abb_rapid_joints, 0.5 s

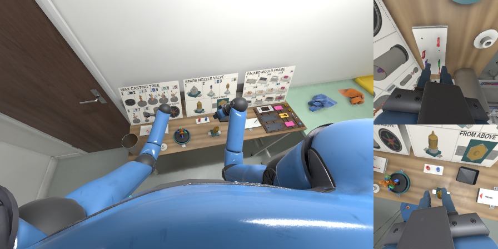R joints 16 6 118 15 -104 -30, 510 -283 218, 39 15 -91, 35 -94 0, 30. L joints -21 24 70 -23 -95 -89, 575 121 93, 12 38 -92, -95 30 0, 27. Torso joints 815. Base. Camera 96 -12 875, 50 -9 -86, -17 -99 0
T_ROB_R: MoveAbsJ [16.2,5.9,118.5,14.9,-103.7,-30.2], vmax, fine, tool0;
T_ROB_R: g_MoveTo 29.6;
T_ROB_L: MoveAbsJ [-20.8,24.2,69.7,-23.2,-95.0,-88.6], vmax, fine, tool0;
T_ROB_L: g_MoveTo 26.7;
Set_torso [815.3];
Set_base [0.0,0.0,0.0];

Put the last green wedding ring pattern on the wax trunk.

T_ROB_R: MoveAbsJ [16.3,5.9,118.5,14.9,-103.7,-30.3], vmax, fine, tool0;
T_ROB_L: MoveAbsJ [-18.7,27.0,59.4,-29.3,-94.0,-76.0], vmax, fine, tool0;
Set_base [0.0,-0.1,0.0];
